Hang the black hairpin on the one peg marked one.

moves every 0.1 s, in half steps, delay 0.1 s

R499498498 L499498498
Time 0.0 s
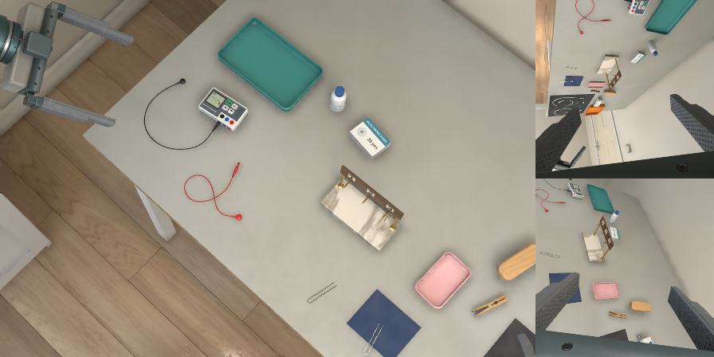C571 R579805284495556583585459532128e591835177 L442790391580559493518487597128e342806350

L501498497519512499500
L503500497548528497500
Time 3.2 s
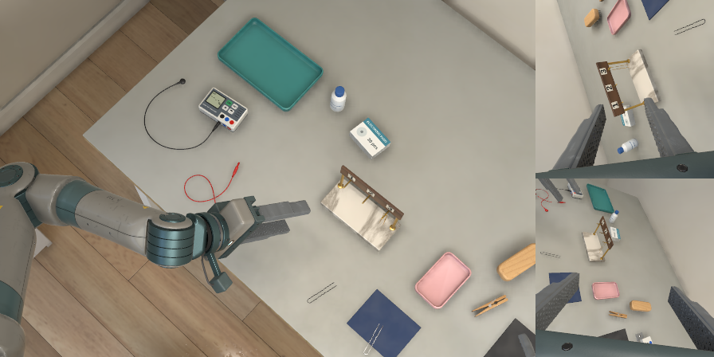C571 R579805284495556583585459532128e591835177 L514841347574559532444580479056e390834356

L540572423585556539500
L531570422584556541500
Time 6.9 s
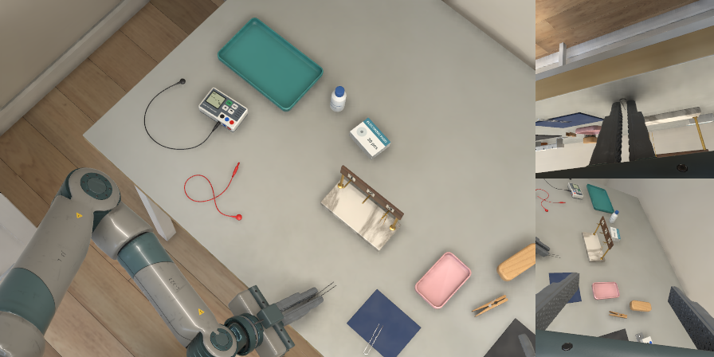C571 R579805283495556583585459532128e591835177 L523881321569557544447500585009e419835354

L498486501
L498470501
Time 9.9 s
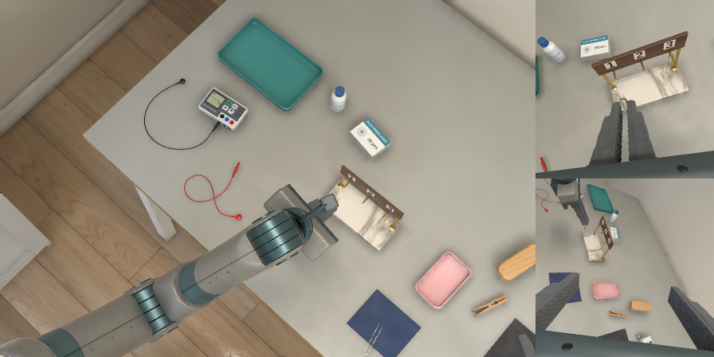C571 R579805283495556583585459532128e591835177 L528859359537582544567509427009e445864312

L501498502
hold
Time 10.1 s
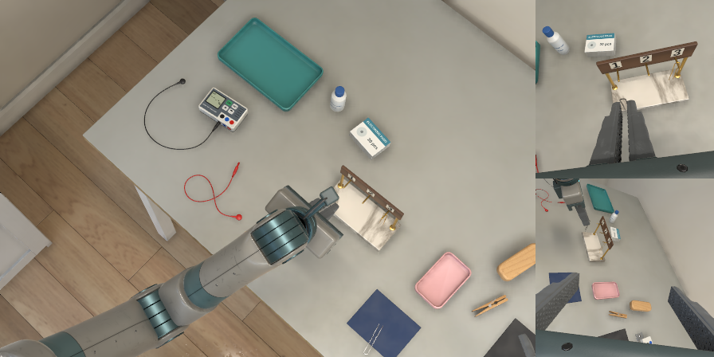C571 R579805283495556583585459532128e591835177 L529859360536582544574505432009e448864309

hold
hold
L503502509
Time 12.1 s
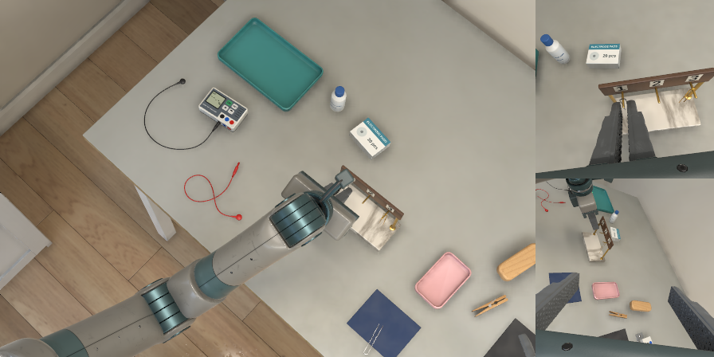C571 R579805283495556583585459532128e591835177 L536863369535582546576504435009e451861311

L490494491502500499500
L484492480505500496500
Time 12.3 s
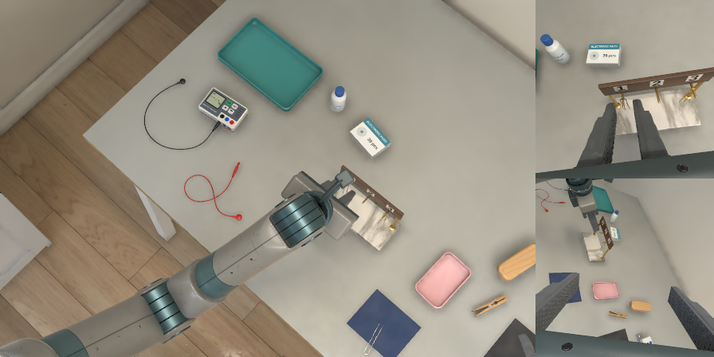C571 R579805283495556583585459532128e591835177 L536863369535582546576504435026e451861311

L468484461508500493500
L456474444513500489540
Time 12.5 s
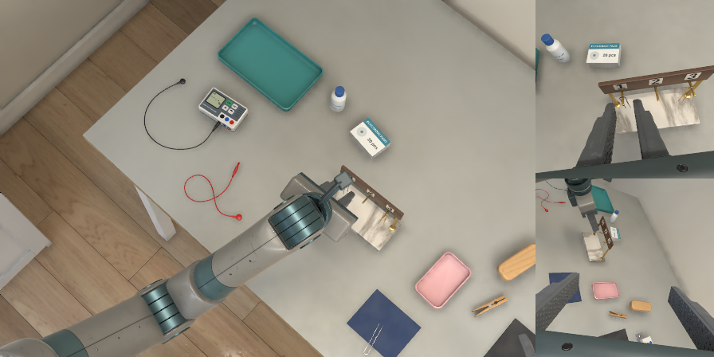C571 R579805284495556583585459533128e591835177 L535863368535581546576504435026e451862310

L448460434515500488540
L448452434517500487540
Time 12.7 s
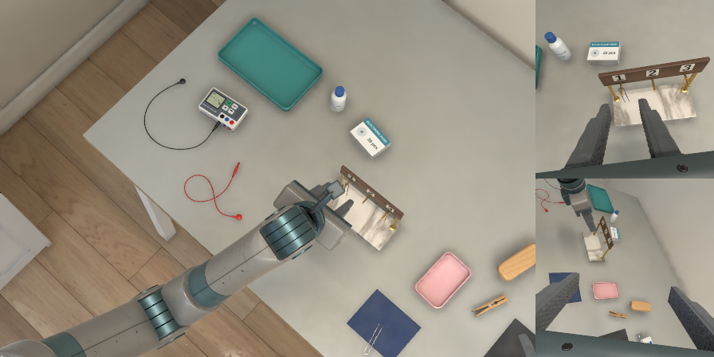C571 R579805284495556583585459533128e591835177 L532861364538579549576504435056e448865308

L456452446515500490540
L468458459512500491533
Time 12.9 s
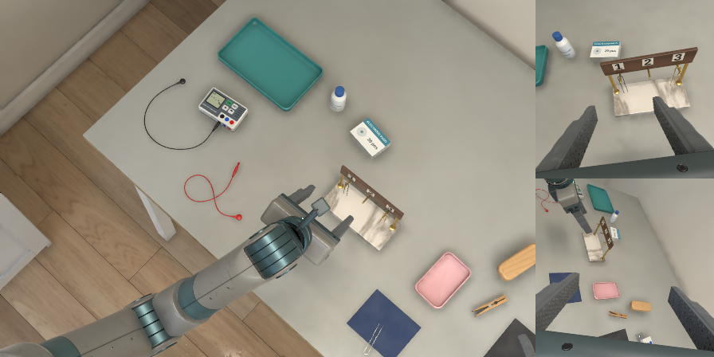C571 R579805283495556583585459533128e591835177 L528858358541575552576504435095e444868305

L481472477
L489484489
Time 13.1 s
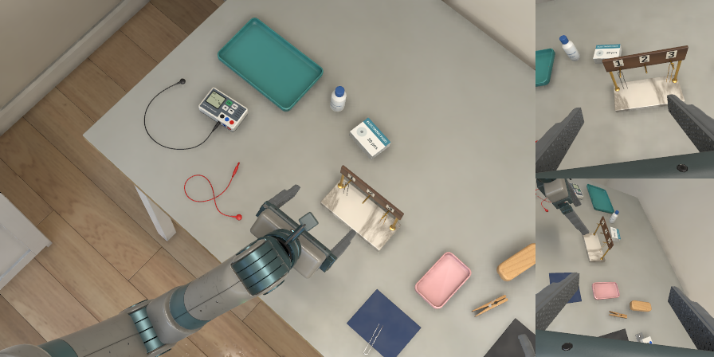C571 R579805283495556583585459533128e591835177 L525854354543572555576505435128e442870303

hold
hold
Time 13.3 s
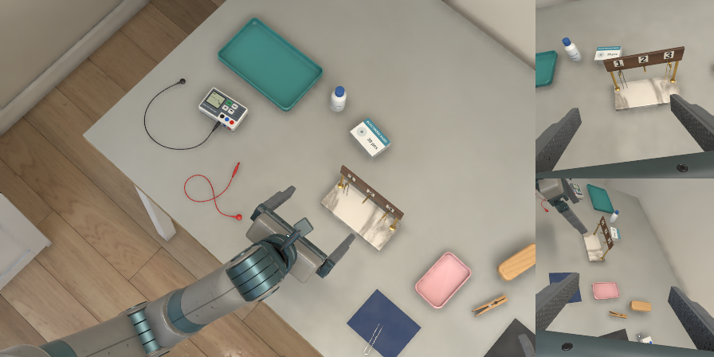C571 R579805283495556583585459533128e591835177 L524853353543571556576504435128e442870302

hold
hold
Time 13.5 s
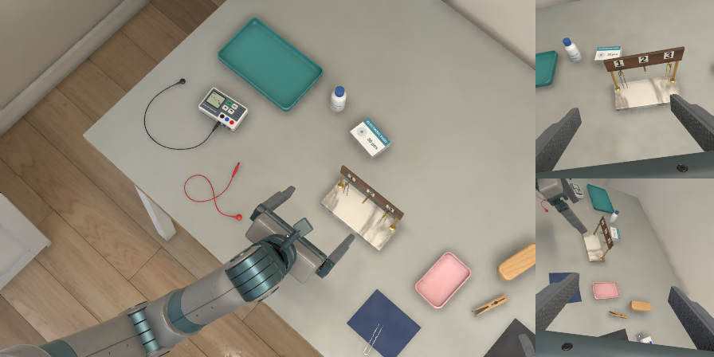C571 R579805284495556583585459533128e591835177 L524852353543571556576504435128e442870302

hold
hold
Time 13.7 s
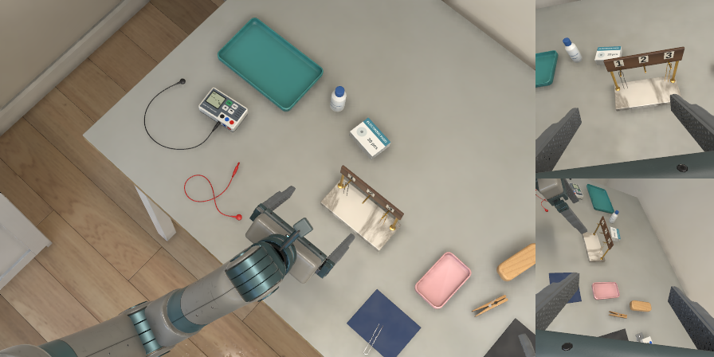C571 R579805283495556583585459533128e591835177 L524852353543571556576504435128e442870302

hold
hold
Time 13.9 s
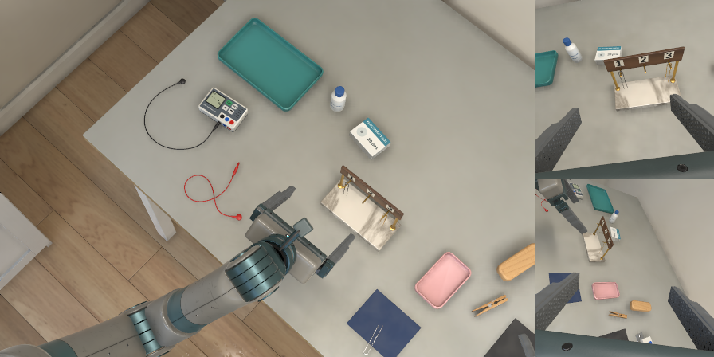C571 R579805283495556583585459532128e591835177 L524852353543571556576504435128e442870302

hold
hold
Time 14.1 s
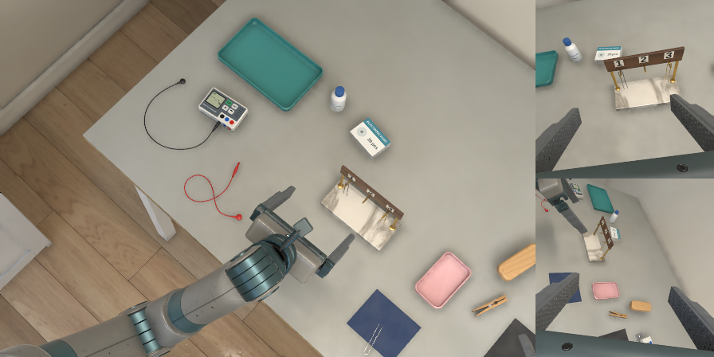C571 R579805283495556583585459533128e591835177 L524852353543571556576504435128e442870302

done
